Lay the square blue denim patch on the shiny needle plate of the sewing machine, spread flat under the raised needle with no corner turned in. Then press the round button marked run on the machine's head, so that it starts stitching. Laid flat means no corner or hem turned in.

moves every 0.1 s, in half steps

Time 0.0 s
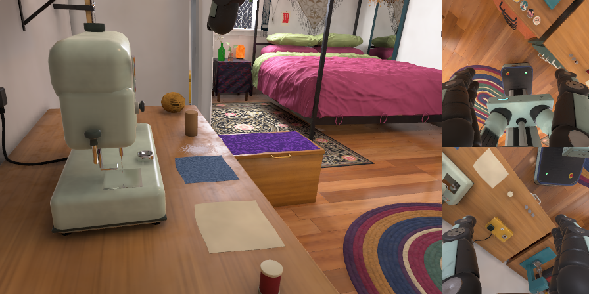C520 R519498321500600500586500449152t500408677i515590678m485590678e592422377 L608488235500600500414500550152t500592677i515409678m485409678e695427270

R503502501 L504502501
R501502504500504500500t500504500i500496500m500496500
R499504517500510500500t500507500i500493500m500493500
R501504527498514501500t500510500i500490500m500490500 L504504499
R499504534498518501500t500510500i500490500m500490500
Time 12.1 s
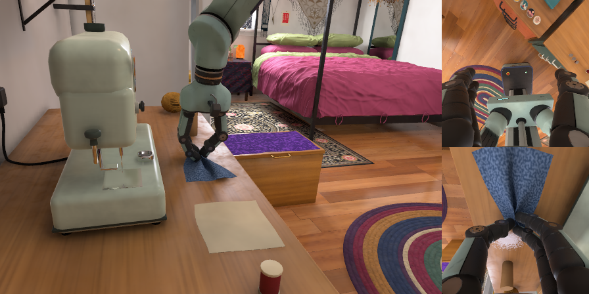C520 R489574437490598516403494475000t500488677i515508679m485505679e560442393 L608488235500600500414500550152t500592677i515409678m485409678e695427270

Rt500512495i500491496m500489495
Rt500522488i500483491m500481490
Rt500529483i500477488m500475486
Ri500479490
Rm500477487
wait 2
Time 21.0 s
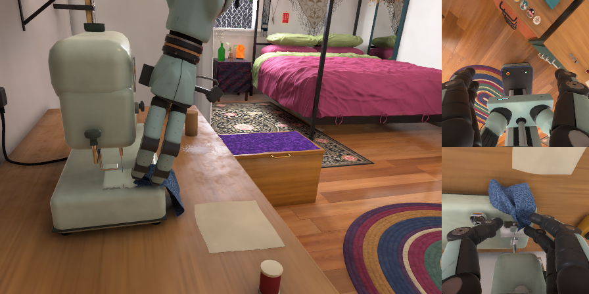C520 R471557377471595485526493404049t500463676i515539678m485530678e568434385 L608487235500600500413500550152t500592677i515409678m485409678e695427270

R503508497502502499500t500487501i500515500m500508500
Rt500487501i500511500m500506500
R504508501502500499500t500484500i500511499m500508500
R504508501t500482500i500505499m500509500
R501508502501500502500t500483500i500496500
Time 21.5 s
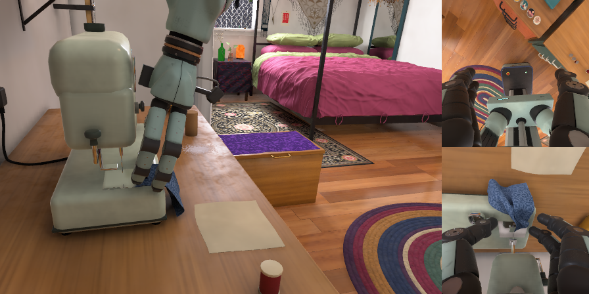C520 R471557376471595487526494404073t500451675i515553678m485541678e568434385 L608488235500600500414500550152t500592677i515409678m485409678e695427270

R499508503499500503500i500492500
R499506503497502503500t500491501
R499506503497502503500
R499506503497500503500t500493502i500498500
Rt500496501m500498500
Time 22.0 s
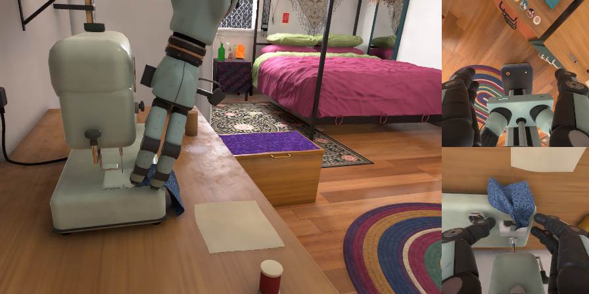C520 R471557377468594486525494403073t500449676i515546678m485544678e569434385 L608488235500600500414500550152t500592677i515409678m485409678e695427270

Rt500508500i500493499m500493499
hold
R498506501t500504500i500495500m500498500
R501490497t500505500i500494500
R503474497t500506500i500494500m500497500
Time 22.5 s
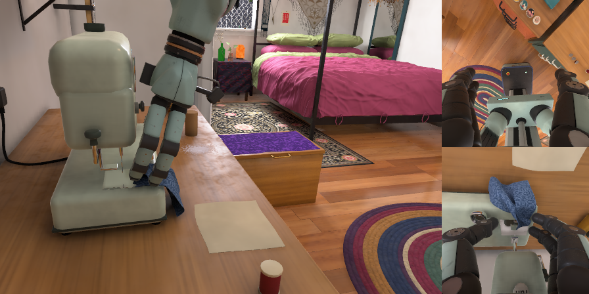C520 R470555377468594485525494404063t500455676i515541678m485539678e569434385 L608488235500600500414500550152t500592677i515409678m485409678e695427270

R506470498499506503500t500507500i500494500m500495500
R509476497497512503500t500507499i500493499m500493499
R508488499495514504500t500501501i500499501m500499501
R507496502495514504500t500502501i500497501m500498501
R507498502497516505500t500505501i500495501m500501501
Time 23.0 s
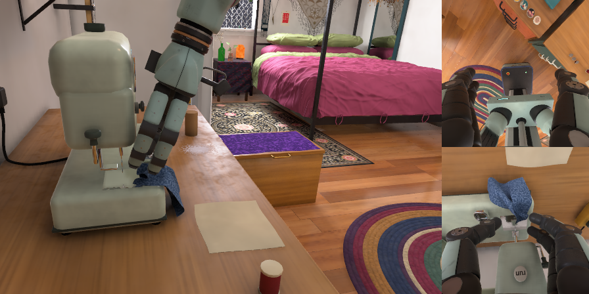C520 R472551377464592486515491402052t500461677i515536678m485537679e573431384 L608488235500600500413500550152t500592677i515409678m485409678e695427270

R509498501497516505500t500509500i500491500
R509498501496516506500t500511500i500494500
R508498499495516504500t500505500i500494500
R508498499495512504500t500505500i500495500m500498499
R506496500499506503500t500509497i500492498m500488497
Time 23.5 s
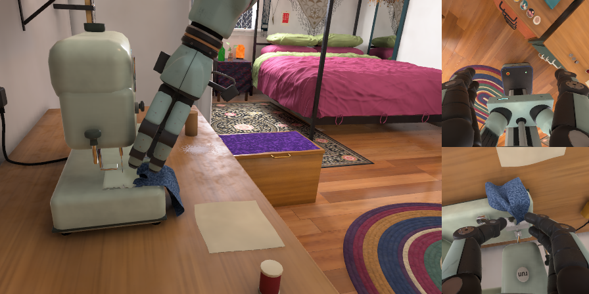C520 R473552377459590488503488401038t500472677i515526678m485540679e576429383 L608488235500600500414500550152t500592677i515409678m485409678e695427270

Rt500520492i500485494m500479494
R502496499t500525488i500481492m500473492
Rt500516493i500487495m500477494
R504500501t500510497i500490498m500477495 L505502503
Rt500504501m500479495
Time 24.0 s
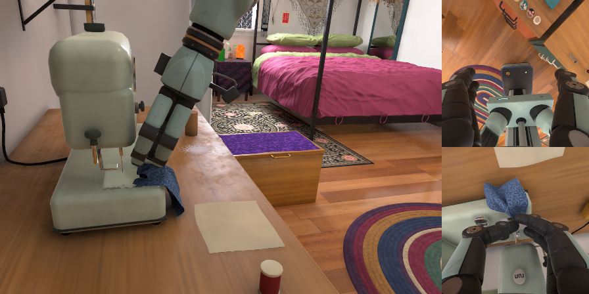C520 R474552376459591489504489401000t500496667i515508672m485526676e576429383 L608488235500600500413500550152t500592677i515409678m485409678e695427270

Rt500504500i500494499m500481495
Rt500506499i500492499m500482496
Rt500501499i500498499m500483496
Rt500480508i500514505m500504504
R499500496t500477507i500517504m500516506 L504504499
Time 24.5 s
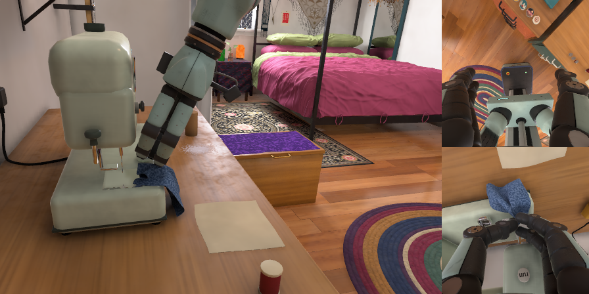C520 R474552378459590488503489401001t500489672i515513675m485512675e577429383 L608487236500600500414500550152t500592677i515409678m485409678e695427271

R500500494t500480507m500519507 L505504496
Rm500518504
Rm500516503
Rt500498500i500502500m500515502
R498498492498504501500m500514502
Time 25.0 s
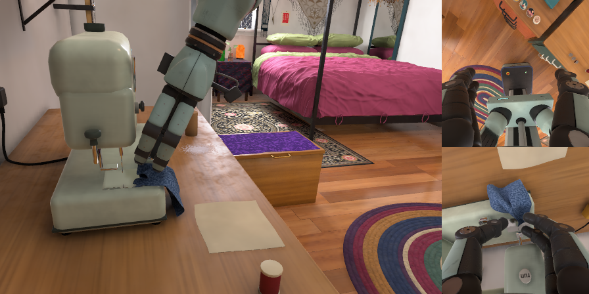C520 R474552378459590488503488401028t500474677i515525678m485524679e577429383 L608487236500600500414500550152t500592677i515409678m485409678e695427270

R498496494498508501500
R498496494499510503500m500513501
R497496497497510503500
R495494497497510503500m500511501
R496492499497508503500m500509501
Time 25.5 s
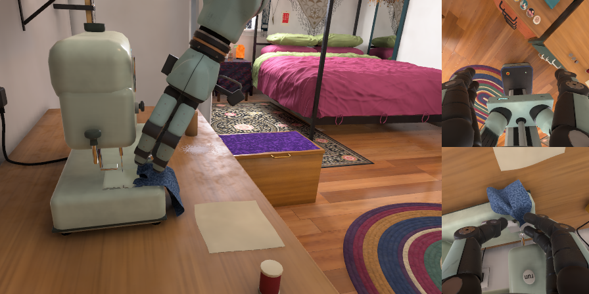C520 R475553379456589489496486401031t500473676i515525678m485529679e577429383 L608487235500600500413500550152t500592677i515409678m485409678e695427271

R493492498499506503500
Rm500506500
Rm500504500
R492492494m500503500 L504504499
Rm500502500
R491494492497502499500
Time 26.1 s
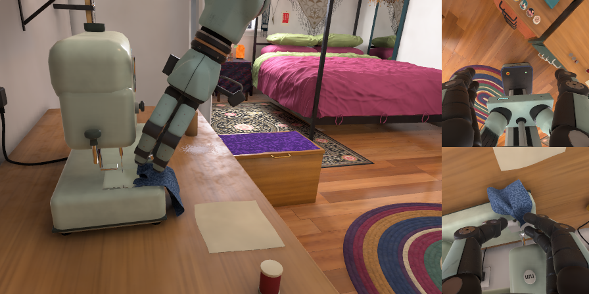C520 R475553379456589490495486401031t500473676i515525678m485529678e578428383 L608487236500600500414500550152t500592677i515409678m485409678e695427271

R490504489m500501500
R488512489497500499500
R489522491m500502501 L501504497
R492524494
Rm500502501
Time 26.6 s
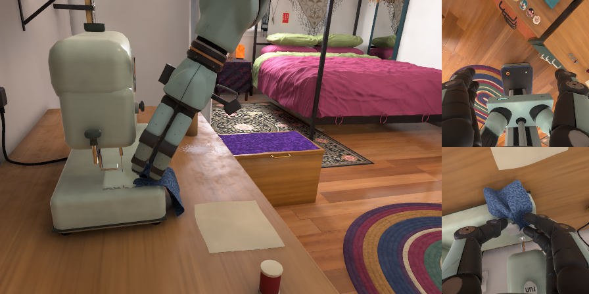C520 R473556378456589488497485401031t500474676i515525678m485528679e574430384 L608487235500600500414500550152t500592677i515409678m485409678e695427271

R499504496501502497500t500497500i500503500m500504500
R498502494503498497500m500503500
R496502495503496497500t500495500i500504500m500504500
R496502495504494499500t500493500i500504500m500505500
R498502494502494499500t500493501m500505500
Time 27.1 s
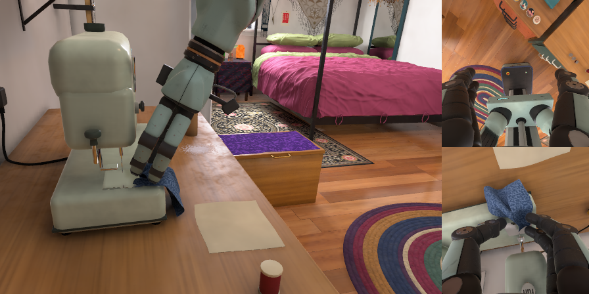C520 R473556378457590489499487401037t500471676i515529678m485531678e574431384 L608487235500600500413500550152t500592677i515409678m485409678e695427271

R498502494502494499500t500491501i500504500m500507500
R499502496502494499500t500492501
R499502496503496497500t500490501i500504500m500502500
R499502498503496497500t500491501i500504500
R501502497502496499500t500490501i500505500m500501500
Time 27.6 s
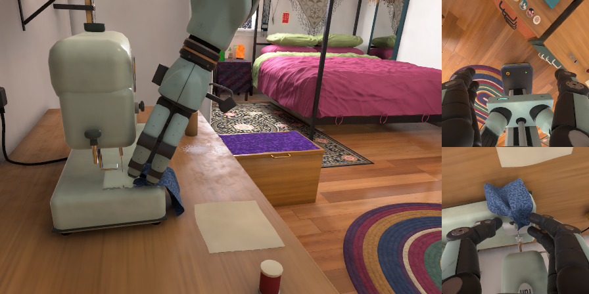C520 R472556378459591489504490401052t500462676i515535678m485537678e573431384 L608488235500600500414500550152t500592677i515409678m485409678e695427271

R501502497502496499500t500490501i500504500m500502500
R501502496502496499500t500489500i500505500m500504499
R501502496502496499500t500492500
R499502496502496499500t500491500i500505500m500504500
R499502496500496500500t500493500i500504500m500504500
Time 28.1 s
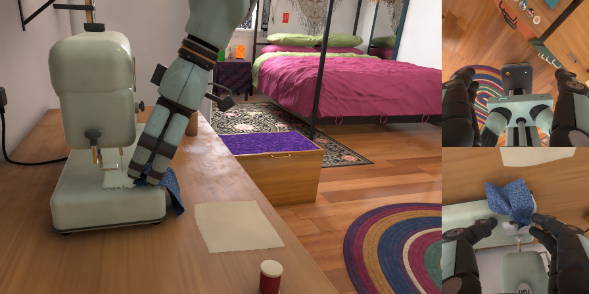C520 R472556377460591489507491401067t500451676i515541678m485541678e572431384 L608487235500600500414500550152t500592677i515409678m485409678e695427271

R499502496500496500500t500493500i500505500m500505500
Rt500495500
R499502498502498499500m500502500
Rt500497500
Rt500498501
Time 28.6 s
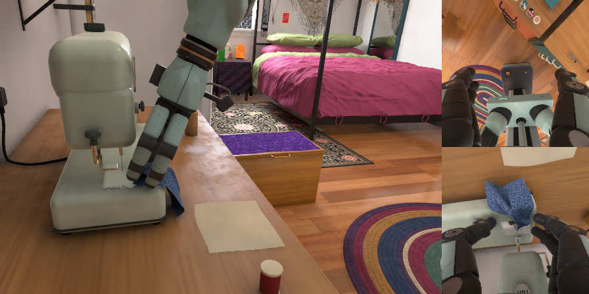C520 R472556377460591489509492401072t500450676i515545678m485545678e572431384 L608487235500600500414500550152t500592677i515409678m485409678e695427271

hold
R501494497t500496501i500502500m500502500
R501480497
R501470497
R503470497t500499500
R503482497t500503499i500497500m500497500
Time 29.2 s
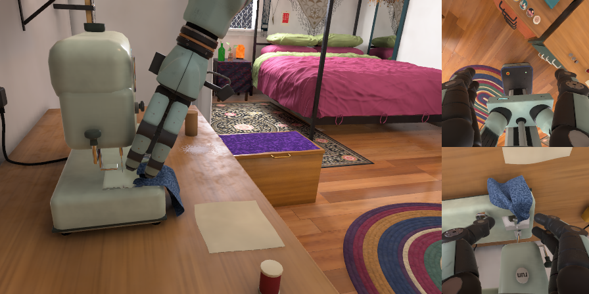C520 R472551377460591489509492401077t500447677i515547678m485546678e575430383 L608487235500600500414500550152t500592677i515409678m485409678e695427271

R503492497498502501500t500507499i500493500m500493500
R504498499497506499500t500510499i500490500m500490500
R504500499497506499500t500511500i500488500m500501500
R504502499498506501500t500512500i500488500
R504502501498506501500t500512500i500488500
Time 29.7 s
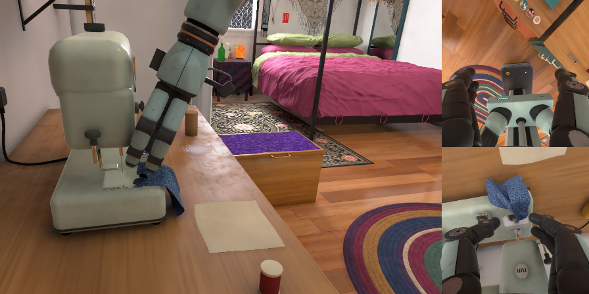C520 R472551377460591489505490401057t500460676i515534678m485545678e576429383 L608487235500600500413500550152t500592677i515409678m485409678e695427271

R504502499497506499500t500511500i500495500
R504502499497506499500t500506500i500495500
R504502499499506498500t500504500
R504502499500506500500t500501500i500499500m500498500
R504502499498506501500t500509497i500493498m500491499
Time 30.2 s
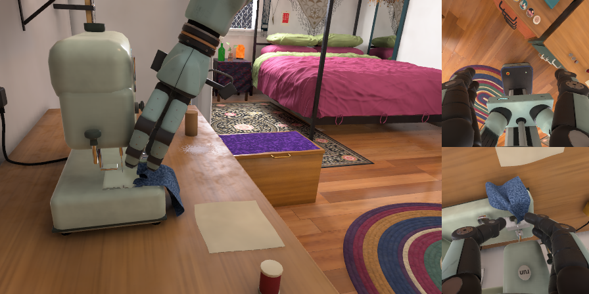C520 R472551378460591489500488401044t500470676i515526678m485547678e575429383 L608487235500600500414500550152t500592677i515409678m485409678e695427271

R504502499497506499500t500519493i500486495m500482497
R504500499497506499500t500527489i500479493m500475496
R504500501497506499500t500520491i500484494m500477496
R504500505500506500500t500513496i500487497m500477496
R502500508500504500500t500478509i500517506m500487501
